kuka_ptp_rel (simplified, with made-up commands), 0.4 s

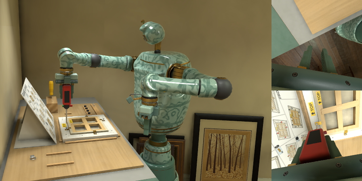R joints 100 5 -83 51 -134 122 104, 588 -56 1105, 0 -1 -100, -98 17 -1, 42. L joints 102 84 -95 121 -125 111 -49, 365 398 1044, 0 0 -100, -77 -63 0, 24. Torso joints 364. Base. Camera 944 1240 1450, -50 -83 -22, -86 51 5

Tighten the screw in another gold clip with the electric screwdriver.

R: PTP_REL {A1 -2.25, A2 1.42, A3 0.59, A4 2.32, A5 -0.27, A6 -1.97, A7 1.88}
R: GRIP(31.6)
